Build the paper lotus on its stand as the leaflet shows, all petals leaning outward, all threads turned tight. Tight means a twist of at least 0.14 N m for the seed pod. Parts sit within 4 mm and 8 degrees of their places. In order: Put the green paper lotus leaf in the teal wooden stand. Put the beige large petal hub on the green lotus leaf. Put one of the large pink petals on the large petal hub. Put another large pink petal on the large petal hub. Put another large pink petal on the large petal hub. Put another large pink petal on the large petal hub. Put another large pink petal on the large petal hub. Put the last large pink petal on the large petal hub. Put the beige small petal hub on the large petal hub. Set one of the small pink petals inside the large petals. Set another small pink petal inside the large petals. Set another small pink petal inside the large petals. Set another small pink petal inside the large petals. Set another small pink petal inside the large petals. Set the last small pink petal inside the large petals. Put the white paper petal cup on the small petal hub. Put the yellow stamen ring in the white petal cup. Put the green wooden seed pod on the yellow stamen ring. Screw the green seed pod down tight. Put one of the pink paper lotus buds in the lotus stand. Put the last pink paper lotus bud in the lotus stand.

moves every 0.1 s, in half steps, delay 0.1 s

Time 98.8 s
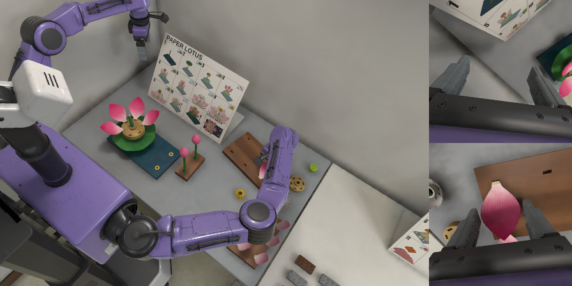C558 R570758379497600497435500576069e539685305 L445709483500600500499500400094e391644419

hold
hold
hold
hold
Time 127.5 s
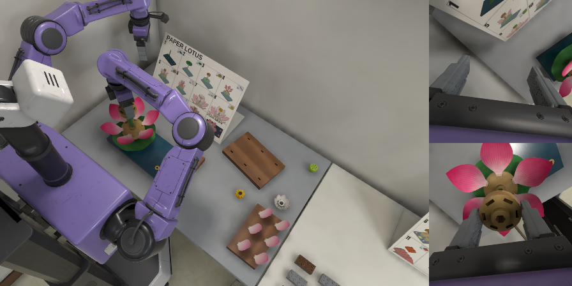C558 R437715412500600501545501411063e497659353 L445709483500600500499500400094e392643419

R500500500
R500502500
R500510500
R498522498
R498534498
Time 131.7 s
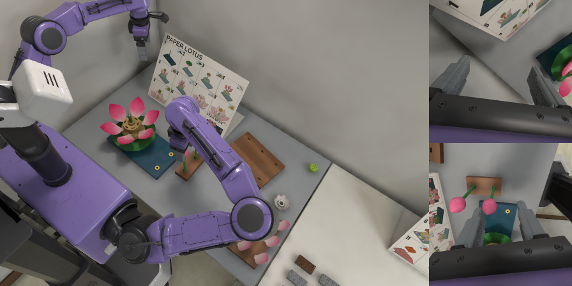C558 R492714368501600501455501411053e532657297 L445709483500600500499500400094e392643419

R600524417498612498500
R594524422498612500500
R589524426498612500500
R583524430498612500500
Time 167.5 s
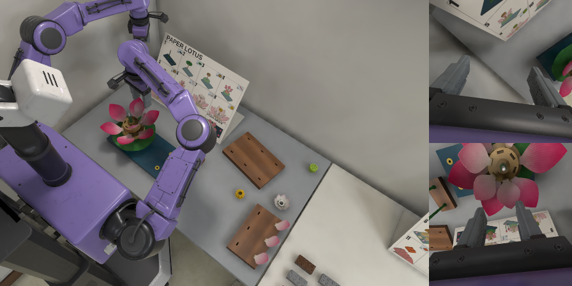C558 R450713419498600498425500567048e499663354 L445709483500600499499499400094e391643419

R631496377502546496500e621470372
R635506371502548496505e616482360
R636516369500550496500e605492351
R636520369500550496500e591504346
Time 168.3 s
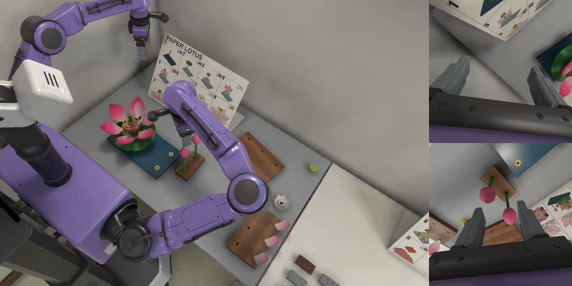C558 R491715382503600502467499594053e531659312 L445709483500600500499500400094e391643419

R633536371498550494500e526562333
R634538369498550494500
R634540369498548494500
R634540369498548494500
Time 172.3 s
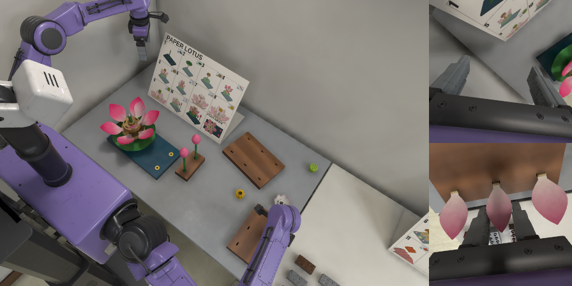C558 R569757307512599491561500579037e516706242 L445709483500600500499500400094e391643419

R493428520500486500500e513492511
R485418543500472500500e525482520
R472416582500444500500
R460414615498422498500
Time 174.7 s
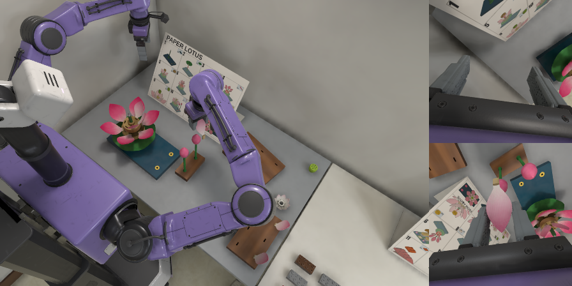C558 R497703393490599512423500436037e533661307 L445709483500600500499500400094e391643419

R361476540502390502500e460498607
R357480534502390500500e452500609
R354486528500390500500e446506609
R352492522500390502500e436510610
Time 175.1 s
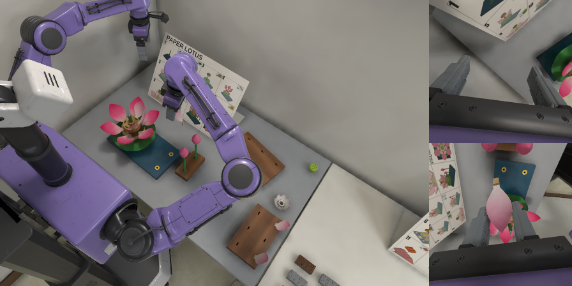C558 R476699399485599505471500404037e527660323 L445709483500600500499500400094e391643419

R349500515500390502500e428516609
R345510511500390502500e420522605
R343524507502392502500e412532604
R344542501500394502500e405540600
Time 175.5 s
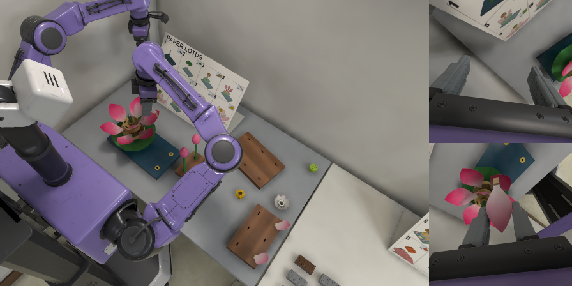C558 R453699402484599495530500405037e517662340 L445709483500600500499500400094e391643419

R358572498500404502500e414558588
R380596496500420502500e427576575
R418606494502446500500
R454598495502470500500
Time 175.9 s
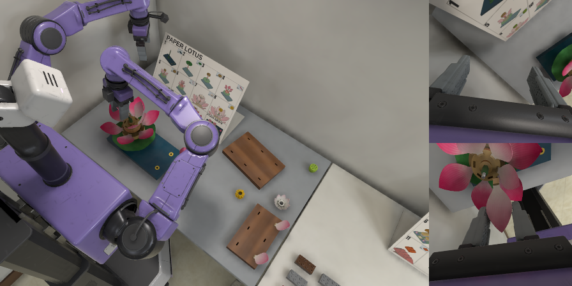C558 R431710402488598487572500431037e503669355 L445709483500600500499500400094e391643419

R482568497
hold
hold
R500504500
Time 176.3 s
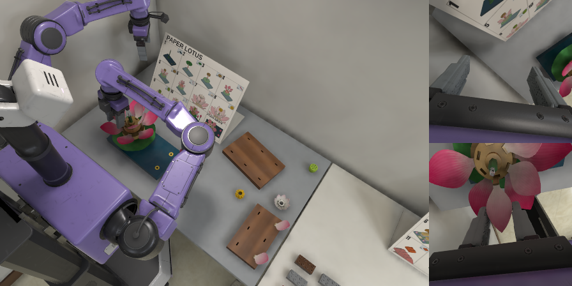C558 R427720401489599487578500438037e500677358 L445709483500600500499500400094e391643419

hold
hold
R500506498
R500510498502500500500
R500514498
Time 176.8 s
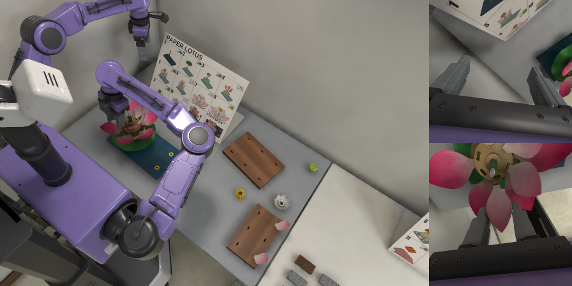C558 R427721401489599487578500438037e500678358 L445709483500600500499500400094e391643419

R500514498
R500516500
R500518500
R500520500e504520500
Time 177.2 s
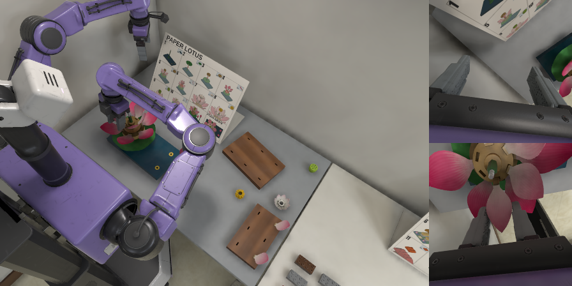C558 R427723401489599488578501438037e501679358 L445709483500600500499500400094e391643419

R502522500
R502520500
R502516500
hold
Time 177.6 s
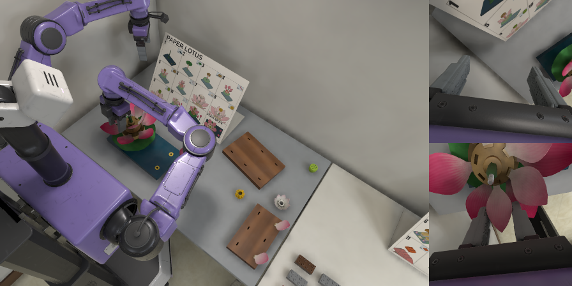C558 R428726401489599488578501438037e501682359 L445709483500600500499500400094e391643419

hold
hold
hold
R500500500500500500511
hold
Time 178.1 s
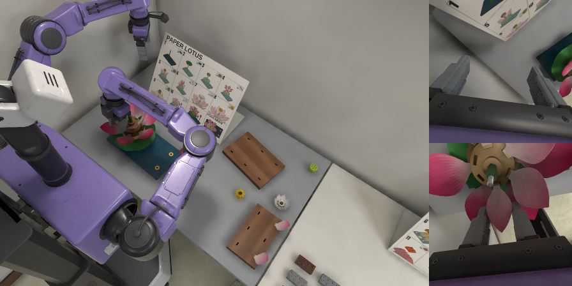C558 R428727401489599488578501438037e501683359 L445709483500600500499500400094e391643419

hold
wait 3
R500474498
R500448498
R502424498500502500500e496452494
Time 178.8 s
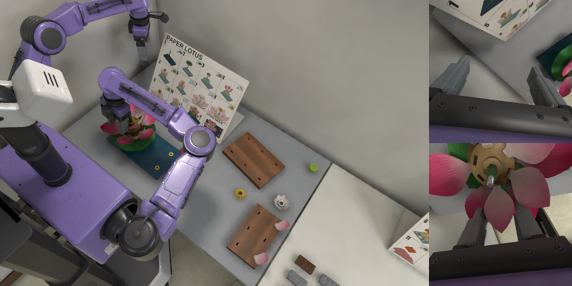C558 R428727401489599487578501438048e501682359 L445709483500600500499500400094e391643419

R508416495500508500500e503448488
R531424482500530502500
R558440470500554502500
R585458456498578502500
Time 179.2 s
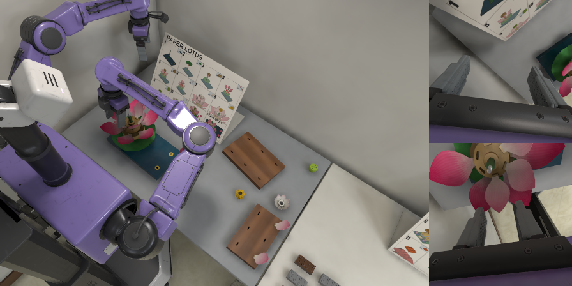C558 R429715400489599488576501435048e501675357 L445709483500600500499500400094e391643419

R604474447498594504500e605464403
R612488442498604504500e608474387
R616496440498608504500e605482373
R619504438498608504500e594486364
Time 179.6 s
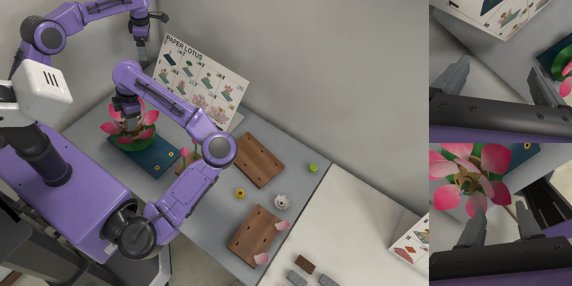C558 R443710393483598494540502408048e516668344 L445709483500600500499500400094e391643419

R619506438498608504505e582488355
R621510438498608504500e571494351
R620514440500608504500e557498348
R622516440500610504500e545506345
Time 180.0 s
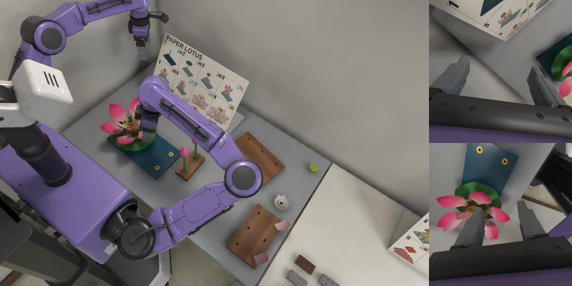C558 R461710384481598505483501401053e530666322 L445709483500600500499500400094e391643419

R622518440500610502500e533512348
R623518438500610502500e523522349
R625520439500608502500
R625522439502608502500
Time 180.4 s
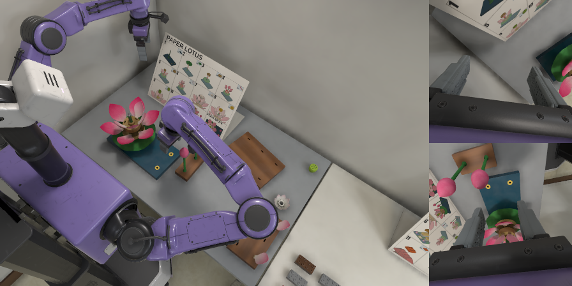C558 R480712375485598515432501427053e537668299 L445709483500600500499500400094e391643419

R627524439502608502500
R627524437502610500500
R627526437502610500500
R627526435502610500500
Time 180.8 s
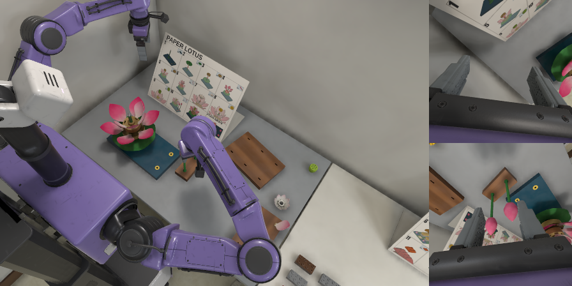C558 R499716366494597523403500475053e536674278 L445709483500600500499500400094e391643419

R627528435502610500500
R629528433502610498500
R629530431502610498500
R629532431502610496500
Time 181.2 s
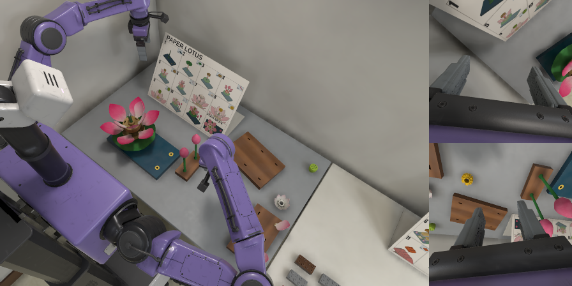C558 R518720356508597524405499533053e533682263 L445709483500600500499500400094e391643419

R627532429502610496500
R627534429500610496500
R627536429500610496500
R625538427500610496500
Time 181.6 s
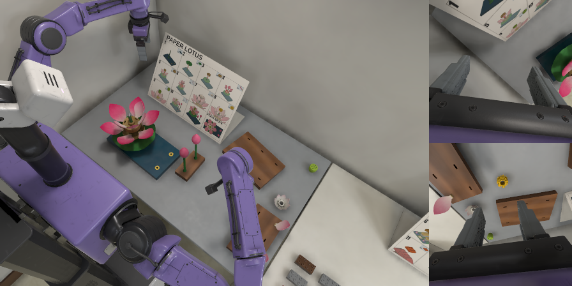C558 R537724346520596517439499579053e529690255 L445709483500600500499500400094e391643419

R625542427500610496500
R624544424498610496500
R624546424498608494500
R619552426498608494500
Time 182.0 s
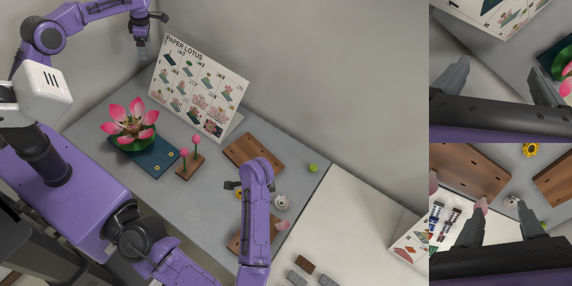C558 R556730335527596503492499600053e527692253 L445709483500600500499500400094e391643419

R615556430498604494500
R597562439498588496500
R573560453498568496500
R544544471498542498500
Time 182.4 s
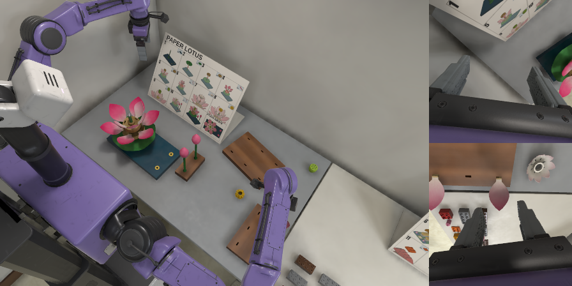C558 R574738325526596487546500589053e528691254 L445709483500600500499500400094e391643419

R523526484
hold
hold
hold
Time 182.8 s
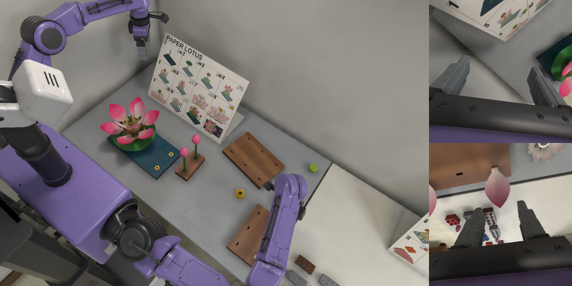C558 R580744321524595482561500579053e529691256 L445709483500600500499500400094e391643419

R500500500
R500504500
R500524500
R498546500
R498566498
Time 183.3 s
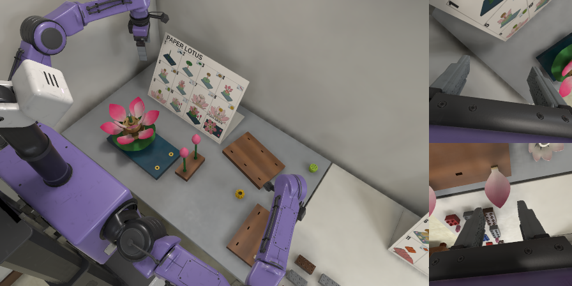C558 R580745321524595482561500579053e529691256 L445709483500600500499500400094e391643419

R500570500
R500554498
R500530500
hold
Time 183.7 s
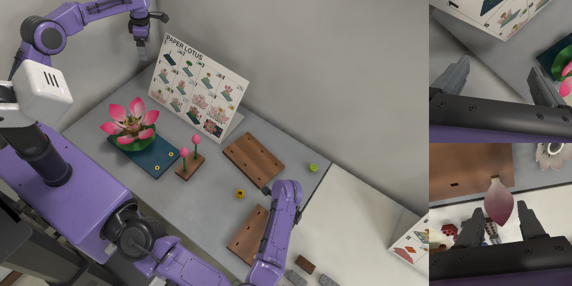C558 R580755321524595481561500579053e530691257 L445709483500600500499500400094e391643419

hold
hold
R500500500500500500483
hold
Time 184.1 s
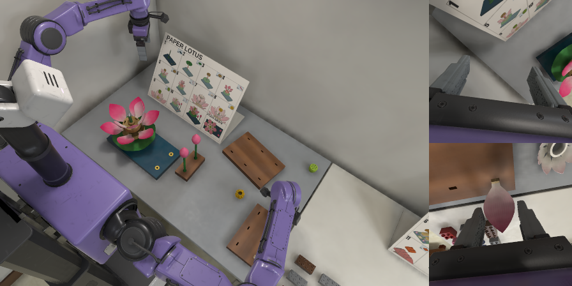C558 R580756321524595481561500579053e530691257 L445709483500600500499500400094e391643419

hold
hold
hold
hold
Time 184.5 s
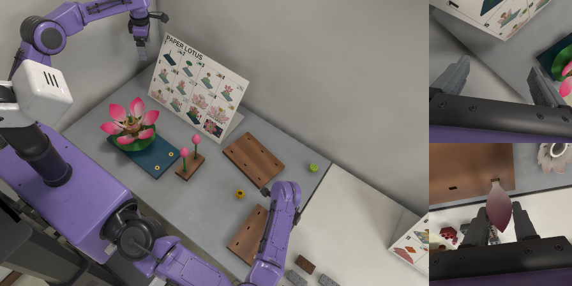C558 R580756321524595481561500579038e530691257 L445709483500600500499500400094e391643419

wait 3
R500486500
R500460500
R492434505500496500500
R475418518500488500500
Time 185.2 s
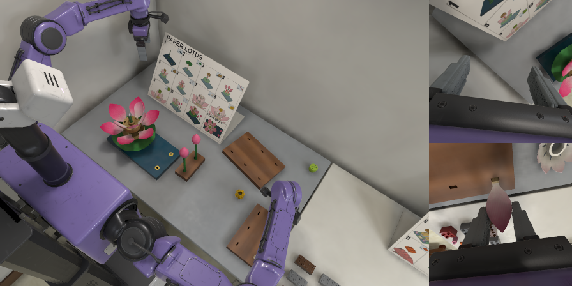C558 R580755321524595481561500579037e530691257 L445709483500600500499500400094e391643419

R449408539500474500500
R417402562500458498500
R392400581498444498500
R375402593498434500500
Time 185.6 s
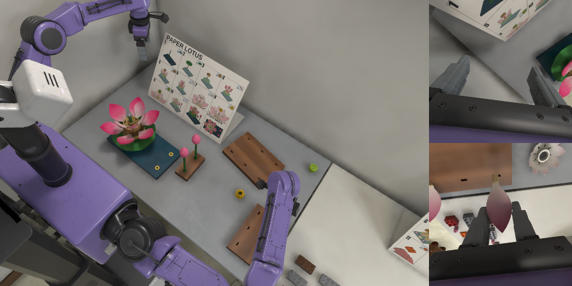C558 R574741325526595484552500585037e529691256 L445709483500600500499500400094e391643419

R367406601498430500500
R360412604498428500500e528460552
R358416606500426500500e528452564
R354422606500426502500
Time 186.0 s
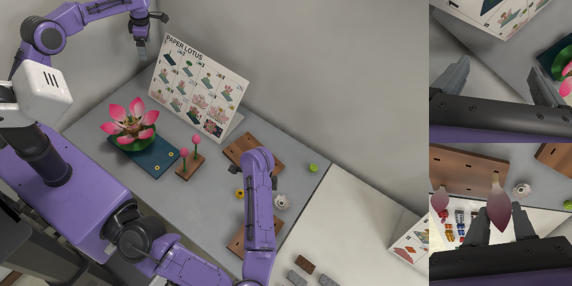C558 R555726340531595494520500598037e532686260 L445709483500600500499500400094e391643419

R352424608500424502500
R350428608500424502500
R348430610500424500500
R346434611500424500500e506426619
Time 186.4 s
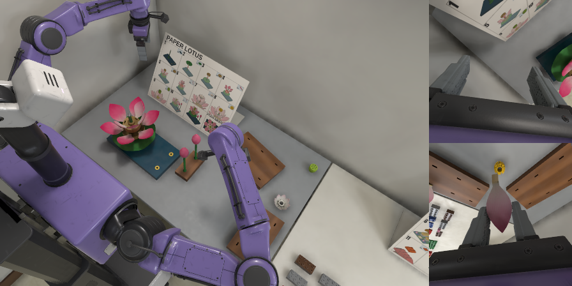C558 R533714356531595506480500598037e536677273 L445709483500600500499500400094e391643419

R344436611500422500500e497432628
R342440613500420502500e489440634
R340444613500420502500e480448639
R340448613502420502500e470456642
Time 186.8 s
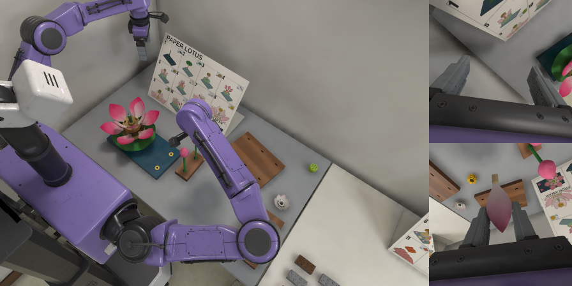C558 R510704373527595517443501582037e536665291 L445709483500600500499500400094e391643419

R338454613502420502500e462468646
R336460613502420502500e452480647
R334466615502418502500e441492648
R332474614502418502500e431506650
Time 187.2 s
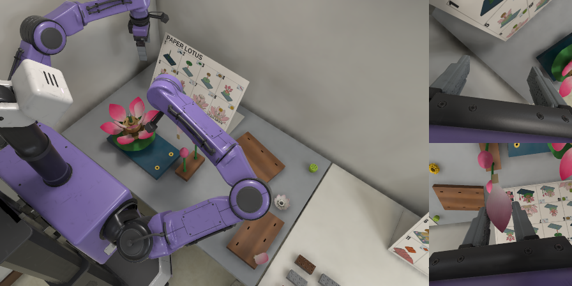C558 R486697390517595526415501552037e531659313 L445709483500600500499500400094e391643419

R332484614502418502500e421522649
R332498614502418500500e412534644
R334518611502418502500e406554638
R338544607502420502500e401568627
